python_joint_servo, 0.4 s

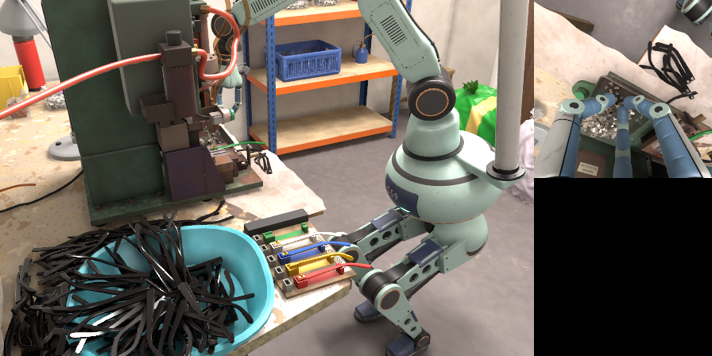R joints 35 18 90 14 56 -131, 472 -278 95, 13 0 -99, 0 100 0, 11, tips 0 -21 146, 8 5 147, -9 5 147. Torso joints 50. Base. Camera 847 926 593, -34 -80 -49, -92 40 -3
arm.servo_j([0.604, 0.307, 1.566, 0.252, 0.972, -2.282])
arm.gripper.move(0.011)
arm.move_thumb(0.000, -0.021, 0.146)
arm.move_index(0.008, 0.005, 0.147)
arm.move_middle(-0.009, 0.005, 0.147)
torso.move(0.050)
base.move(0.000, 0.000, 0.000)

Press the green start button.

arm.servo_j([0.644, 0.533, 1.237, 0.246, 1.077, -2.294])
arm.move_index(0.008, 0.004, 0.147)
